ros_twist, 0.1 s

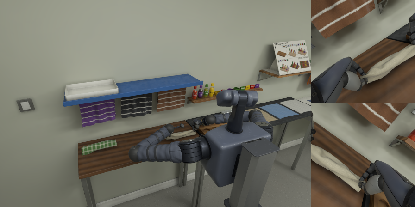R 578 -106 902, 20 11 -97, 97 9 21, 0, tips 15 38 124, 17 52 124, 7 45 63, -10 43 56, -22 42 51. L 573 117 902, 18 -21 -96, -97 9 -21, 0, tips 16 -40 123, 17 -54 125, 7 -45 63, -10 -43 56, -22 -42 51. Base. Camera -568 616 1816, 84 -29 -45, -32 -95 -1

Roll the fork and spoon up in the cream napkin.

right_twist: {linear: {x: -0.035, y: -0.003, z: -0.033}, angular: {x: 0.02, y: -0.29, z: 0.00}}
right_gripper: {position: 0.000}
right_thumb: {thumb_x: 0.000, thumb_y: 0.000, thumb_z: 0.000}
right_index: {index_x: 0.000, index_y: 0.000, index_z: 0.000}
right_middle: {middle_x: 0.000, middle_y: 0.000, middle_z: 0.000}
right_ring: {ring_x: 0.000, ring_y: 0.000, ring_z: 0.000}
right_little: {little_x: 0.000, little_y: 0.000, little_z: 0.000}
left_twist: {linear: {x: -0.035, y: -0.004, z: -0.025}, angular: {x: -0.03, y: -0.29, z: 0.00}}
left_gripper: {position: 0.000}
left_thumb: {thumb_x: 0.000, thumb_y: 0.000, thumb_z: 0.000}
left_index: {index_x: 0.000, index_y: 0.000, index_z: 0.000}
left_middle: {middle_x: 0.000, middle_y: 0.000, middle_z: 0.000}
left_ring: {ring_x: 0.000, ring_y: 0.000, ring_z: 0.000}
left_little: {little_x: 0.000, little_y: 0.000, little_z: 0.000}
cmd_vel: {linear: {x: 0.000, y: 0.000}, angular: {z: 0.00}}
